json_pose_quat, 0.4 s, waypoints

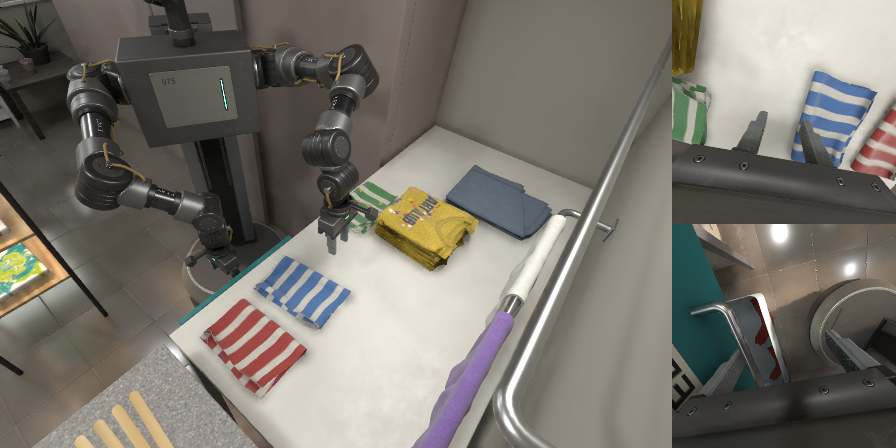R 465 -36 705, 1 0 -100, -87 -50 -1, 110. L 633 272 938, 4 3 -100, 60 -80 0, 46. Base. Camera 1205 30 1649, -65 26 -72, 34 94 4
{"right": {"position": [0.465, -0.036, 0.705], "rotation": [0.002, -0.866, 0.500, -0.002], "gripper": 0.110}, "left": {"position": [0.633, 0.272, 0.938], "rotation": [0.009, -0.949, -0.314, -0.025], "gripper": 0.046}, "base": [0.000, 0.000, 0.000]}

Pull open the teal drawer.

{"right": {"position": [0.416, -0.064, 0.705], "rotation": [0.000, -0.866, 0.500, 0.000]}}
